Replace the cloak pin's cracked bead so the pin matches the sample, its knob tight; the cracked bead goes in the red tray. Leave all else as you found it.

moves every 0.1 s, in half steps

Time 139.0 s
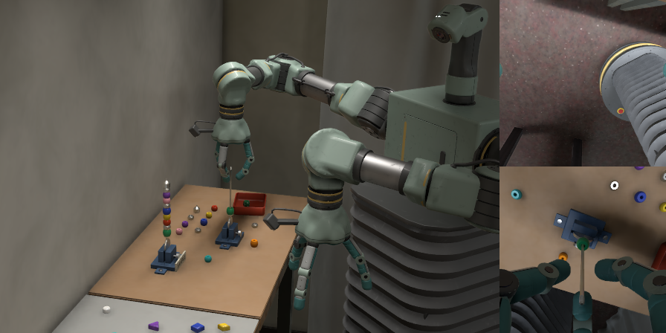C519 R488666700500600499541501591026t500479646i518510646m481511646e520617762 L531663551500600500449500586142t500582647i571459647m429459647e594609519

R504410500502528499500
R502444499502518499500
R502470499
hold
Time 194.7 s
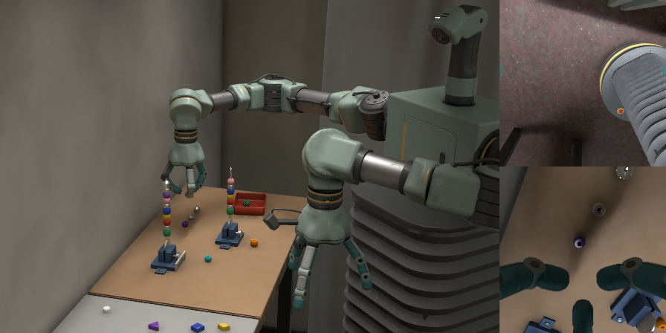C519 R458693718501600500597499477026t500479632i519511632m482511632e516632758 L531663551500600500449500586142t500582647i571459647m429459647e594609519

R494612506
R498586501
R503550501
hold
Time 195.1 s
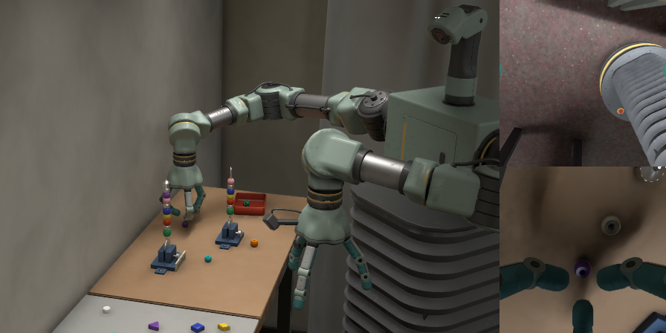C519 R458707719501600500597499476026t500479632i519511632m482511632e516636757 L531663551500600500449500586142t500582647i571459647m429459647e594609519

hold
hold
hold
R502510499
R500524500
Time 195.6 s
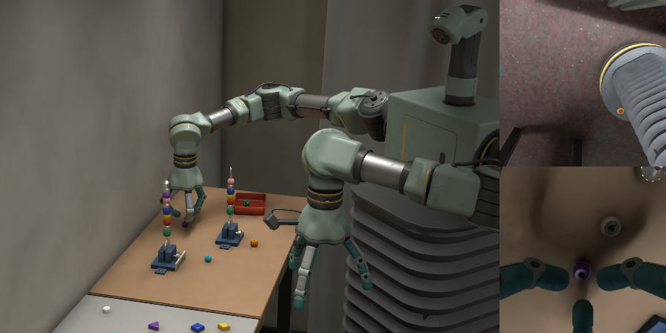C519 R458707719500600500597500476026t500479632i519511632m482511632e516636757 L531663551500600500449500586142t500582647i571459647m429459647e594609519

R500536500
R500536500
R503526501
hold
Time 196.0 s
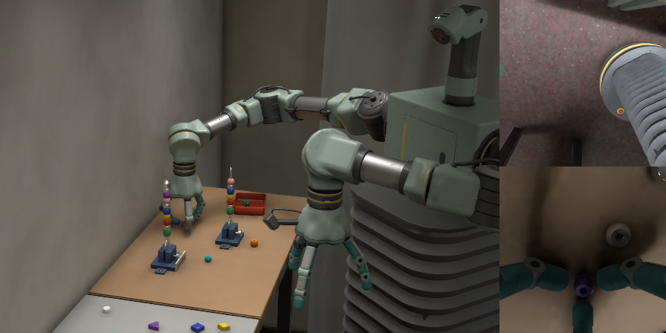C519 R457713719500600500597500477026t500479632i519511632m482511632e515638756 L531663551500600500449500586142t500582647i571459647m429459647e594609519

hold
hold
hold
Rt500506500i496498500m504498500
hold
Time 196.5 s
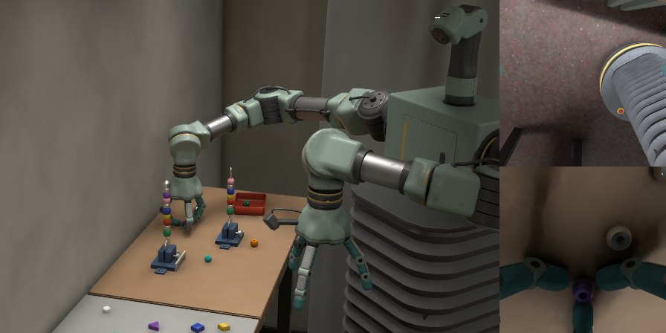C519 R457714719500600500597500476026t500479632i519511632m482511632e515639756 L531663551500600500449500586142t500582647i571459647m429459647e594609519

Ri496498500m504498500
Rt500503500i496498500m504497500
Rt500503500i496498500m504497500
Rt500503500i496498500m504497500
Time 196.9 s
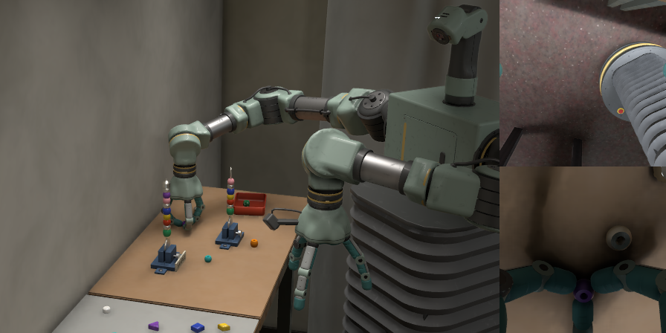C519 R457714719500600500597500476014t500485632i514508633m487508633e515639756 L531663551500600500449500586142t500582647i571459647m429459647e594609519

Rt500501499i497498498m503498498
Rt500506495i490494492m510495492
Rt500510491i485491486m516492486
Rt500511491i484491486m516491486
R504486498t500510493i484492488m515492488
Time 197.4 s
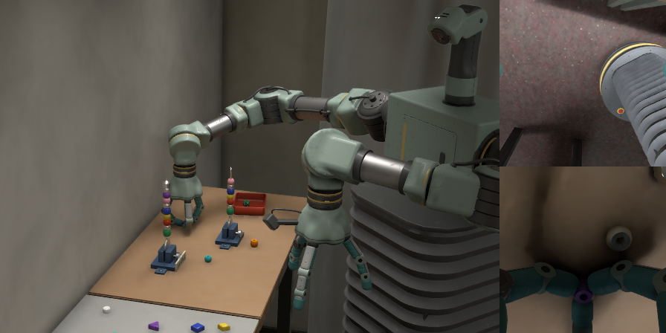C519 R457714719500600500597500476011t500487630i513506631m488506631e515639756 L531663551500600500449500586142t500582647i571459647m429459647e594609519

R504466498t500509494i485493489
R502434499
R502398499
R507372496
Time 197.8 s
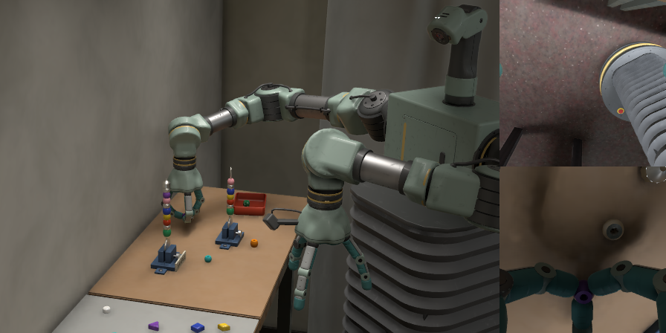C519 R457707719500600500597500476010t500487630i512506631m488506631e516636757 L531663551500600500449500586142t500582647i571459647m429459647e594609519

R512356493
R523352488
R533352482
R546356472
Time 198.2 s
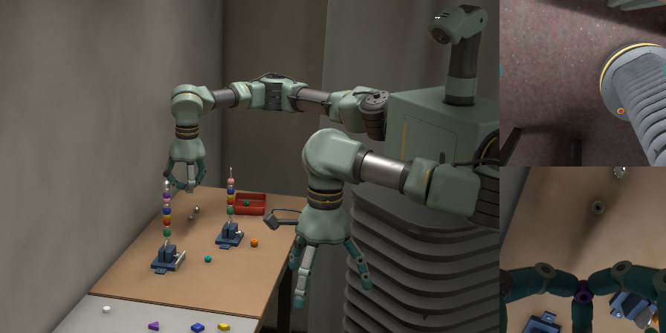C519 R460685717500600500597500477010t500487630i512506631m488506631e517630759 L531663551500600500449500586142t500582647i571459647m429459647e594609519

R559362466
R572374456
R586388449500502500500
R599412439
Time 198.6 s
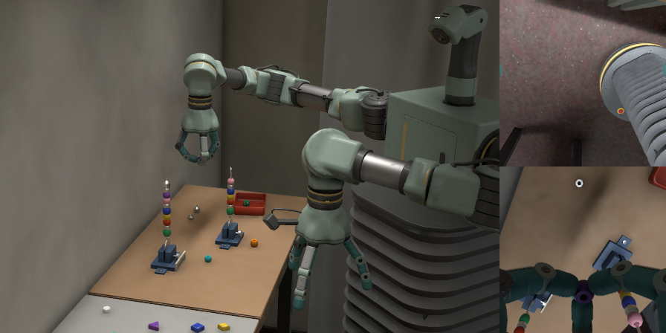C519 R469665711500600500597500476010t500487630i512506631m488506631e517626759 L531663551500600500449500586142t500582647i571459647m429459647e594609519

R610440431
R606474435
R584506450
R554522469
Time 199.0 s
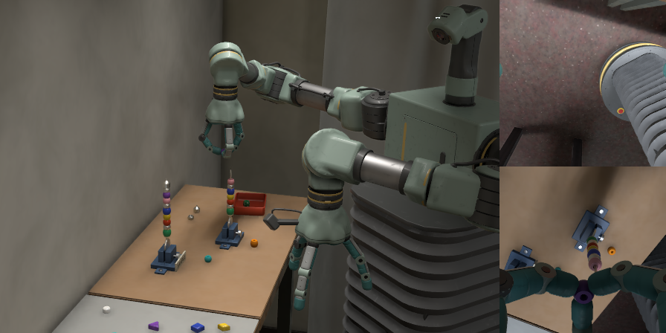C519 R483658702499600500597501476010t500487630i512506631m488506631e517625759 L531663551500600500449500586142t500582647i571459647m429459647e594609519

R528520485
hold
hold
hold
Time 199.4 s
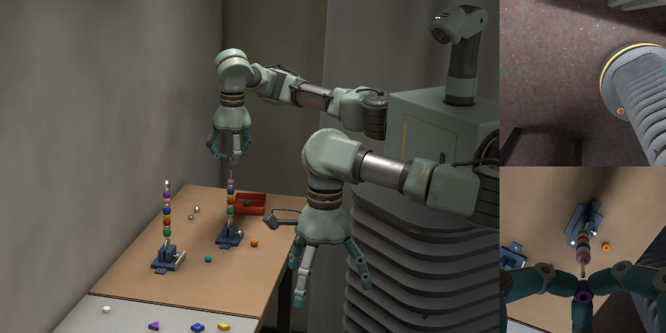C519 R488661700500600500597500476010t500487630i512506631m488506631e517626759 L531663551500600500449500586142t500582647i571459647m429459647e594609519

hold
R504506498
R502514499
R502520499
R502522499
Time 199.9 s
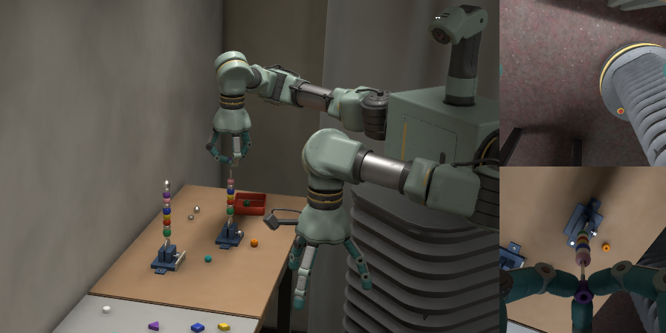C519 R488663700500600500597500476010t500487630i512506631m488506631e517626759 L531663551500600500449500586142t500582647i571459647m429459647e594609519

R504526498
R504530498
R504538500
R504540500
